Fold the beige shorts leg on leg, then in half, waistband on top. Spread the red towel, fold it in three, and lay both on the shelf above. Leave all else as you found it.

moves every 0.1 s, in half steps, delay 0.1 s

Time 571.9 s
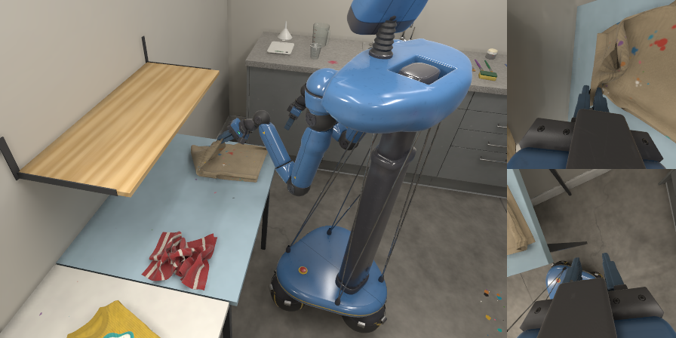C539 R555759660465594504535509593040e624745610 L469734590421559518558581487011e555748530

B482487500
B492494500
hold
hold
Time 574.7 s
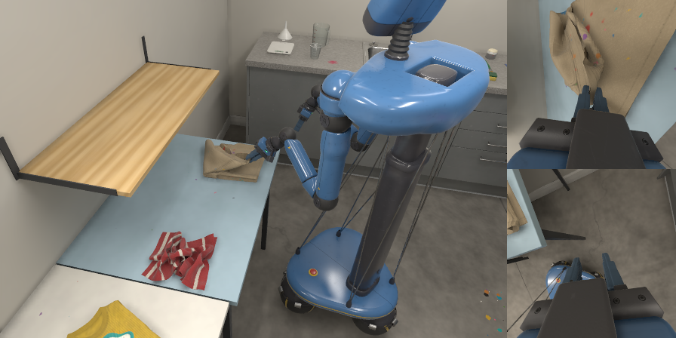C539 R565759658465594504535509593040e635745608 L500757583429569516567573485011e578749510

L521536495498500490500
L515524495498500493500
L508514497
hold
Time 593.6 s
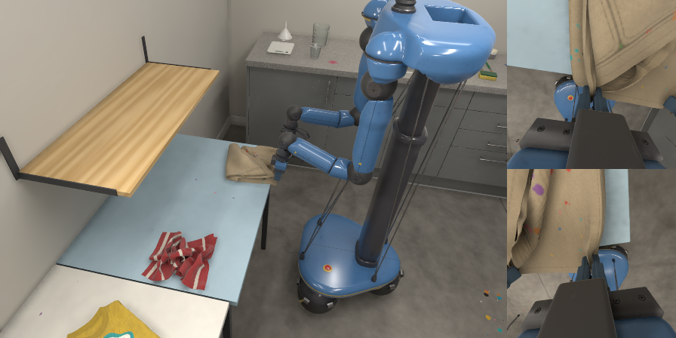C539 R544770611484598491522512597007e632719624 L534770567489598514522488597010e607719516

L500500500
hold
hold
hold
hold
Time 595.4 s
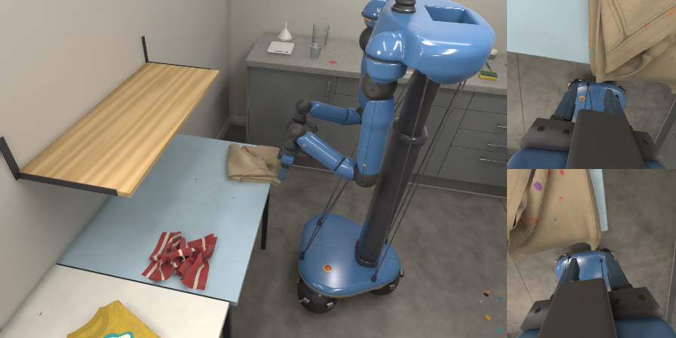C539 R552759616481598505518499598050e640718625 L538759560481598503526502596050e613718512

R531476496504488504500 L528476491499512507500
R525482496503492503500 L524482492497510506500
R518488498503494503500 L518488492497506503500
L510494495
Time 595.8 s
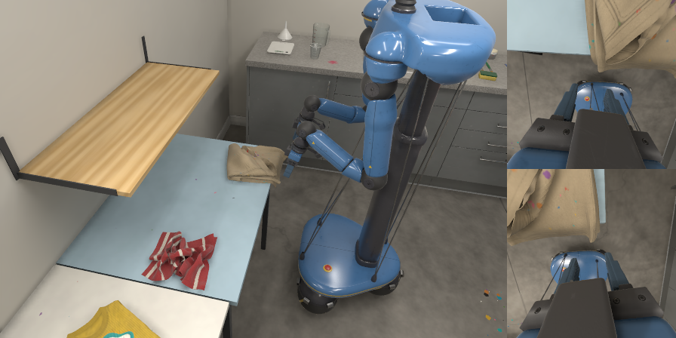C539 R558753616477597506510496599050e647717627 L545754557476597504535505594050e618717506

R501498499
hold
R500500500
hold
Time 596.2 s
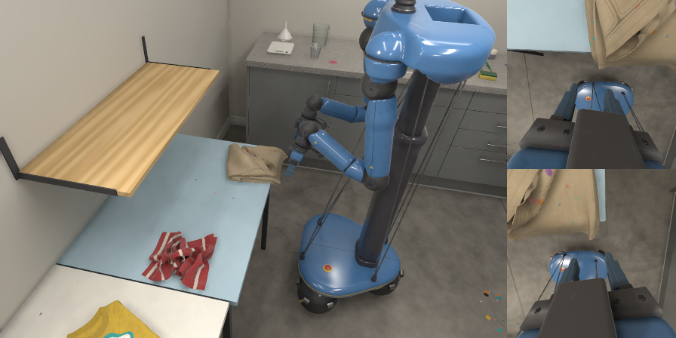C539 R559753615476597507509495599050e649716628 L546753557476597503536506593050e619717505

hold
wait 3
B497500500
B487500500
B471500500
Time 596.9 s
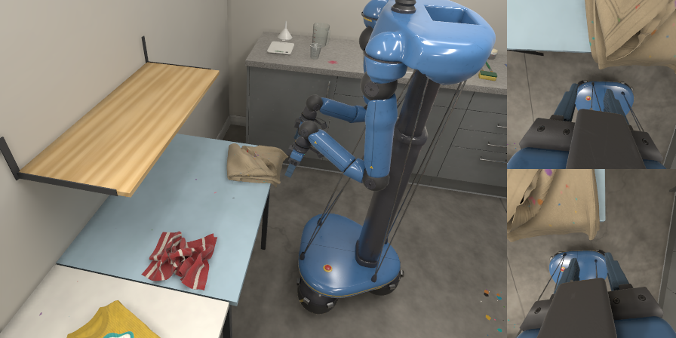C539 R559753615476597507509495599050e649716628 L546753557476597503535506593050e620717505

B457499500
B448498500
B445498500
B447499500
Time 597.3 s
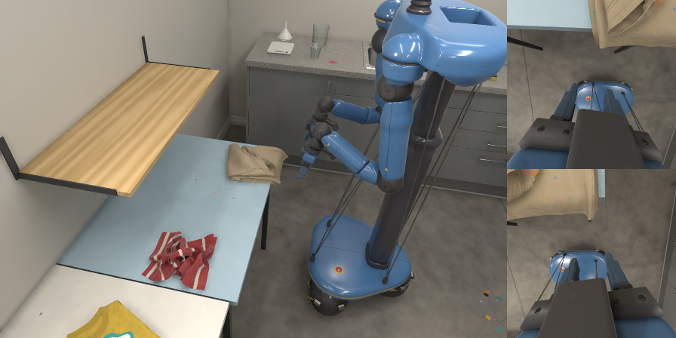C539 R576753612477597507509495599050e666716624 L562753554476597503535505593050e636717502

B455499500
B466499500
B481500500
hold
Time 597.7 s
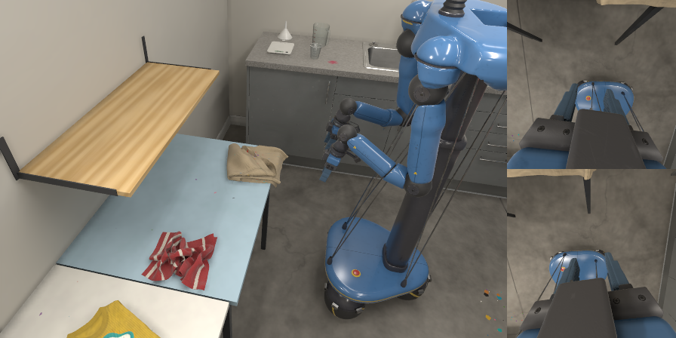C539 R597752608476597507509495599050e686716620 L584753549475597504535506593050e657717498

hold
hold
hold
hold
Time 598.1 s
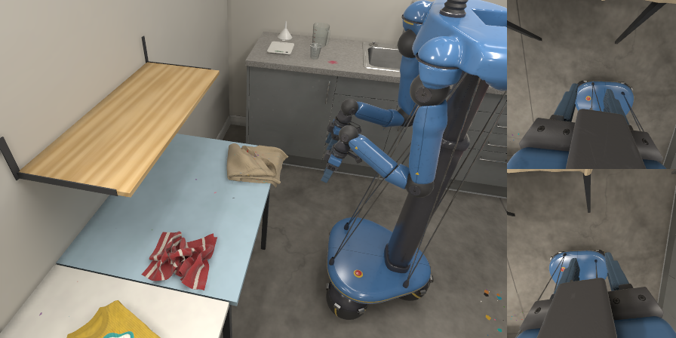C539 R597753608476597507509495599050e687716620 L584753549476597503536506593050e658717497

hold
L503498500
hold
hold
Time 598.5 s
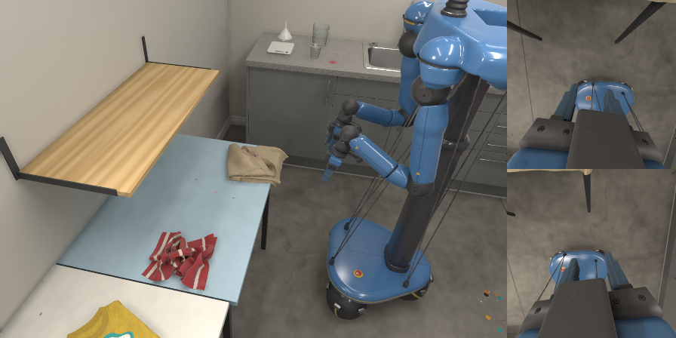C539 R598753608476597507509495599050e687716620 L585753549476597503535506593050e658717497

hold
R500502500 L500502500
R503510500e500512500 L503510500e500512500
R503524500e500526500 L501524499e500526500
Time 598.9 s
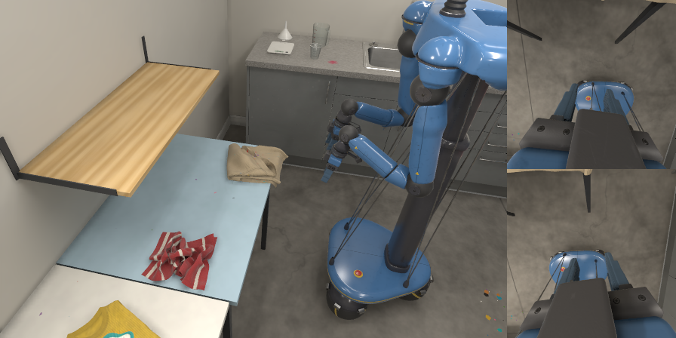C539 R598753608476597507509495599050e687716620 L584753549476597503536506593050e658717497

R500538500e500538500 L500538500e500538500
R497548500e500540500 L499548501e501540499
R500550500e503540500 L500550500e501540499
R500542500e501540501 L500544500e501540499
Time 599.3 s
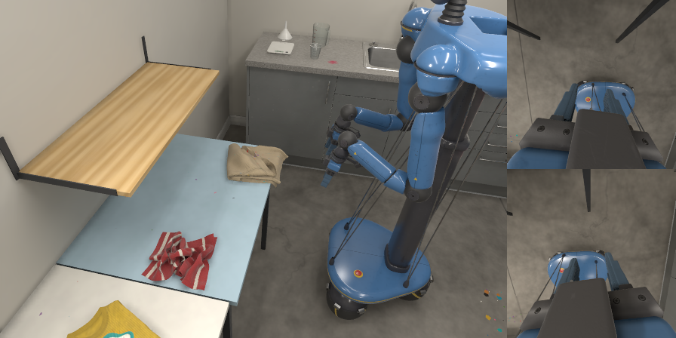C539 R598761608476597507509495599050e688724620 L584761549476597503536506593050e658724497

R500538500e500540500 L501538499e500540500
R500538500e500540500 L500538500e500540500
R500538500e500540500 L500538500e500540500
R500538500e500540500 L500538500e500540500
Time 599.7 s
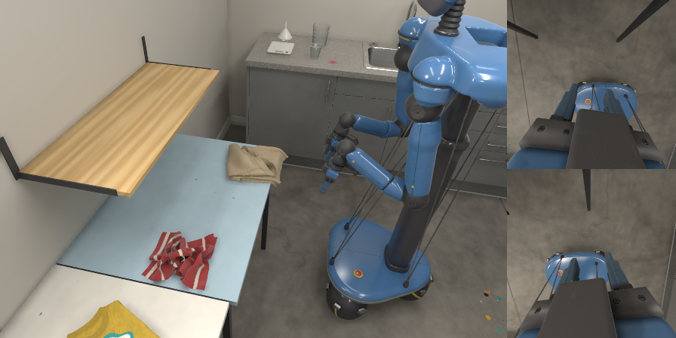C539 R598771608476597507509495599050e688733620 L584771549476597503535506593050e658733497

R500540500e500540500 L500540500e500540500
R500538500e500540500 L500540500e500540500
R500534500e499540499 L500534500e499540501
R500522500e497538500 L500522500e497538503
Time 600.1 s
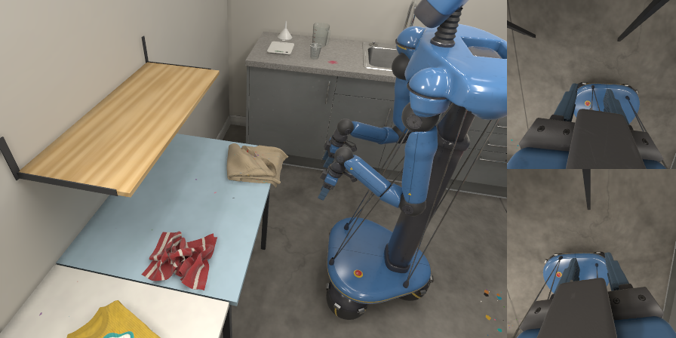C539 R598780608476597507509495599050e688741620 L584780549476597503535506593050e658742497

R500510500
hold
hold
hold
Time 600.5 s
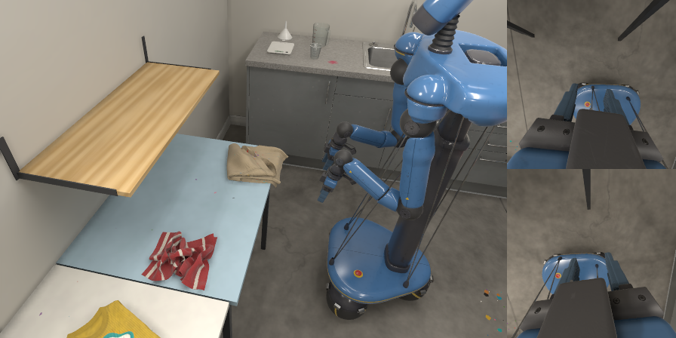C539 R598783608476597507509495599050e687746620 L584783549476597503535506593050e658747498

hold
R494500500506496503500 L494500500496504504500
R490498502511490505500 L487500502493510510500
R483496503517486511500 L483498503489514517500
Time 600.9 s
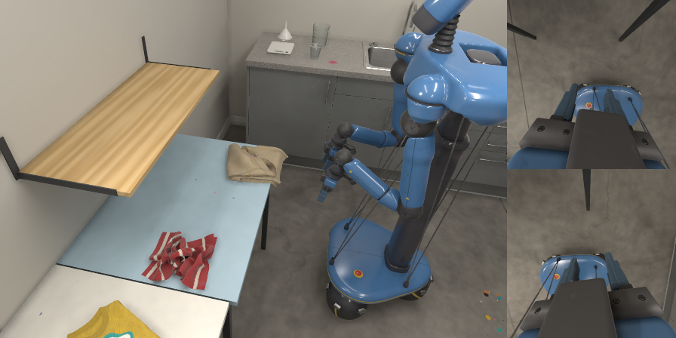C539 R597783608475596509507492599050e687746620 L583783549474596502538508592050e658747497

R477496503520482514503 L479498505485518522503
R476498505523482513500 L476496505485520522500
R476496505524482515500 L475496504487518523500
R475496504524480515500 L475496504485518524500
